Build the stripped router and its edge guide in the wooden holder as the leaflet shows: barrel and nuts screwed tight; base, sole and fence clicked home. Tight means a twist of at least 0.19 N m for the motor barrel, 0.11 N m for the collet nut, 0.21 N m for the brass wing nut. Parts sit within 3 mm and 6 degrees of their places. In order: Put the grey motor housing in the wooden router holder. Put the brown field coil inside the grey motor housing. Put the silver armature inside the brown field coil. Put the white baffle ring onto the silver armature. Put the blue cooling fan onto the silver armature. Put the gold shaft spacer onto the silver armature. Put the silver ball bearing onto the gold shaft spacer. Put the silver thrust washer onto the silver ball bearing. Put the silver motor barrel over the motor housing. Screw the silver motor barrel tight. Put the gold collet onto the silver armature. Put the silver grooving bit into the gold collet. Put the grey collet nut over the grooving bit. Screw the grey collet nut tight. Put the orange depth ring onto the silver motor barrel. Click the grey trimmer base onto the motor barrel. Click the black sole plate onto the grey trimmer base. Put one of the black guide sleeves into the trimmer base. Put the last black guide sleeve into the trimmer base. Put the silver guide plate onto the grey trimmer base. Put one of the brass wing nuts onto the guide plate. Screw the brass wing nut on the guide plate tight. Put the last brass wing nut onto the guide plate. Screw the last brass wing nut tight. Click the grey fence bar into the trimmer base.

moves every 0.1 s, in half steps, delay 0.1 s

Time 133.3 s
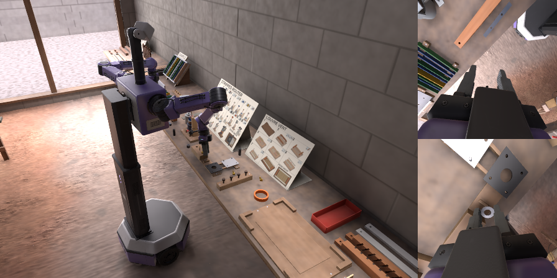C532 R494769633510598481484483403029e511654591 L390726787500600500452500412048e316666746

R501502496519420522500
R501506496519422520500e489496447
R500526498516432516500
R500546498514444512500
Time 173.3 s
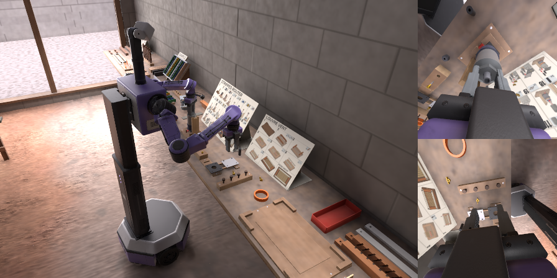C532 R530726581500600500413500451041e466695532 L465744723500600500542500591039e392705761

L500500500500468500500e500496502
L500500500502432500500
L500500500502398500500e501482508
L500500500502374498500
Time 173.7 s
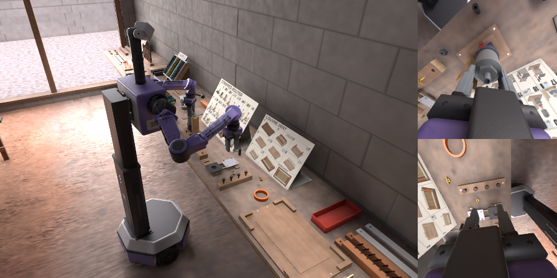C532 R530726581500600500413500451041e466695532 L465744723500600500523500597052e392704762

L500500500500362498500e499476510
L500500500500356498500
L500500500500356498500e501474510
L500500500500354498500
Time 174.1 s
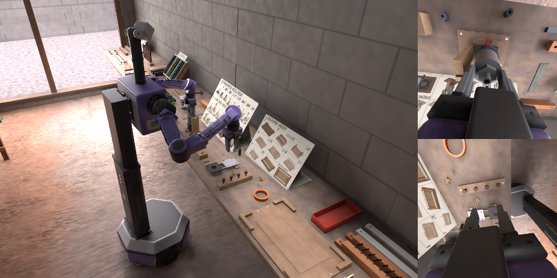C532 R530726581500600500413500451041e466695532 L465744723500600501451500587052e392700763

L500498500500354498500e503474508
L500498500500354498500
L500500500498354500500e501476508
L500500500500354500500
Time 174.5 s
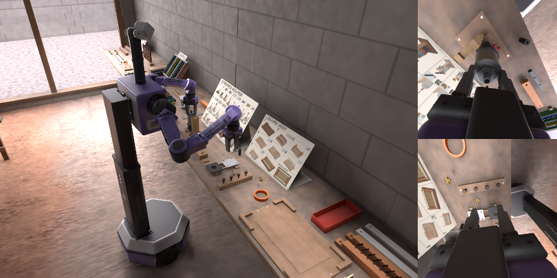C532 R530726581500600500413500451041e466695532 L465744723501600501404500526052e393695765

L500500500500354500500e505476505
L500500500500354500500
L498500500500354498500e499476506
L498498500500354498500
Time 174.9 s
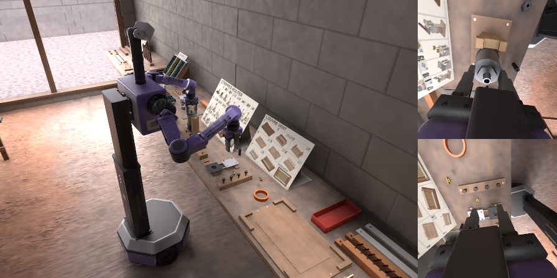C532 R530726581500600500413500451041e466695532 L465744723500600501409500458052e393691766

L498498500500354498500e503476504
L500500500500354498500
L500500500498354498500e501476504
L500500500500356498500e501478504
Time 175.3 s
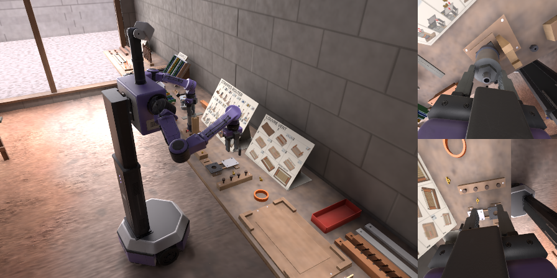C532 R530726581500600500413500451041e466695532 L465744723500600501476501403052e394687767

L500500500498366500500
L500500500500382500500e504482501
L500498500500418500500
L500498500500454500500
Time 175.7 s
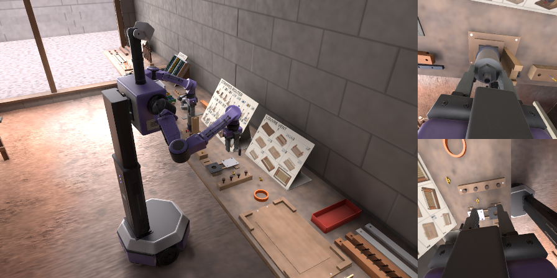C532 R530726581500600500413500451041e466695532 L465744723500600501545501411052e394683767

hold
L500500500
hold
hold
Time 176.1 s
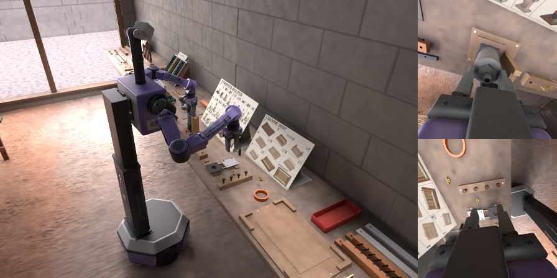C532 R530726581500600500413500451041e466695532 L465744723500600501557501418052e394682767

L500500500500500500460
L500500500500500500460
L500500500500500500460
L500500500500506500490
L500500500500534500490
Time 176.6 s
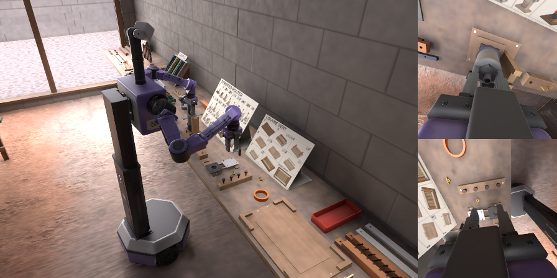C532 R530726581500600500413500451041e466695532 L465744723500600500557500418036e394682767

L500500500500568500490e494514501
L500500500500602500500
L500500500500622500500e494524499
L500500500500634500500
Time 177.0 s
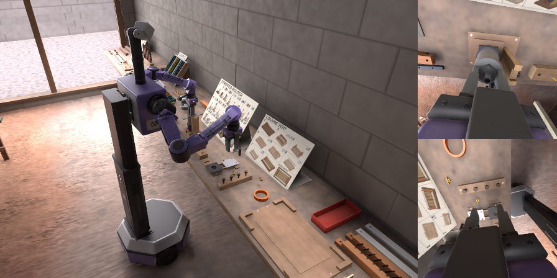C532 R530726581500600500413500451041e466695532 L465744723500600500538500408036e394683767

L500500500500638502500e497528496
L500500500500640502500
L500500500500642502500e499530494
L500500500500642502500
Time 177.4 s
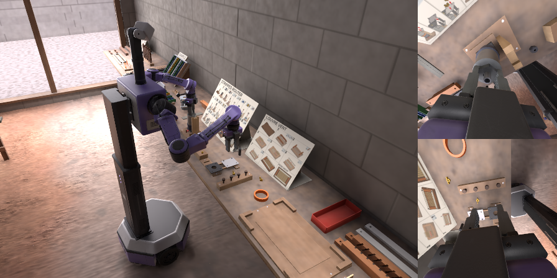C532 R530726581500600500413500451041e466695532 L465744723500600500468500405036e393687767

L498500498500642502500e497528494
L498500498500642502500
L498500498502642502500e501528492
L498500500502642502500
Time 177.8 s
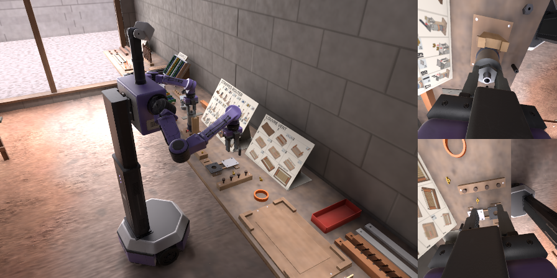C532 R530726581500600500413500451041e466695532 L465744723501600500407501463036e393691766

L498500500502642502500e501526492
L498500500502642502500e499528492
L498500500502640502500
L498500500502626502500e501526490
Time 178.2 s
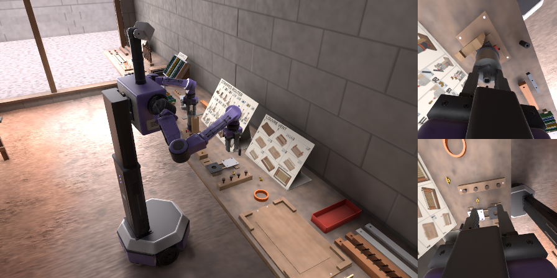C532 R530726581500600500413500451041e466695532 L465744723501600500408501539036e392696765

L498500500502608502500
L498500500502582502500
L498500500502560502500
L500500500502544502500
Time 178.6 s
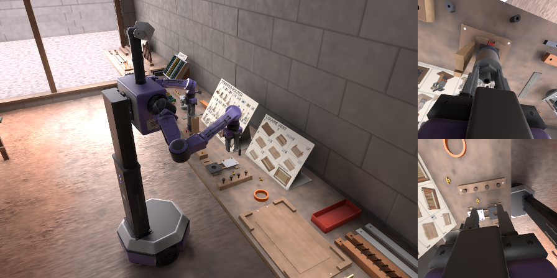C532 R530726581500600500413500451041e466695532 L465744723500600499448501585036e392699764

L500500500502536502500e500510498
L498500500502534500500
L498500500502532500500
L498500500502532500500
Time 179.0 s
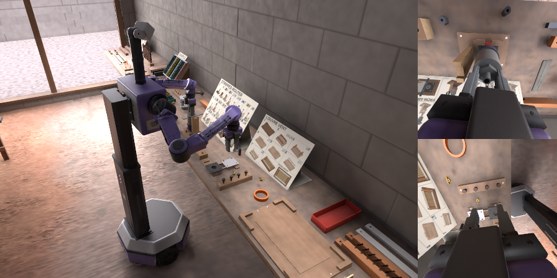C532 R530726581500600500413500451041e466695532 L465744723500600499469501595036e392700763

L500500500502532500500
L500500500502534502500
L500500500502534502500e501510496
L498500500502534500500
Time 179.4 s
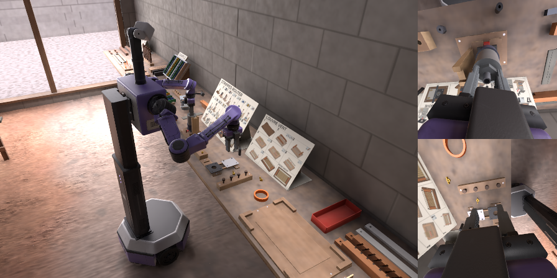C532 R530726581500600500413500451041e466695532 L465744723500600499486501599036e392701763

L498500500502532500500
L498500500502526500500
L498500500502520500500
L498500500502516500500
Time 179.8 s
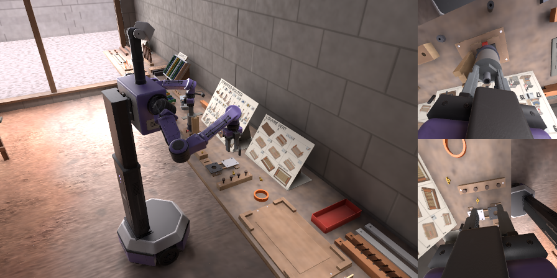C532 R530726581500600500413500451041e466695532 L465744723500600499501501600036e392703762

L498500500502514500500
L498500500502514500500
L500500500500498500500
hold
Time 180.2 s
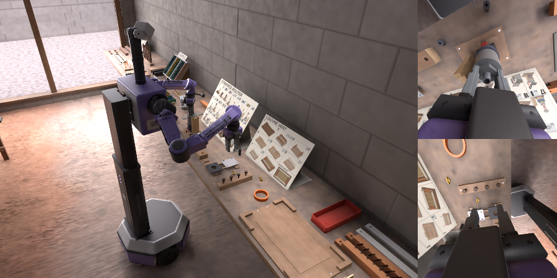C532 R530726581500600500413500451041e466695532 L465744723500600499510501600036e392703762

hold
hold
hold
L500500500500496500516
hold
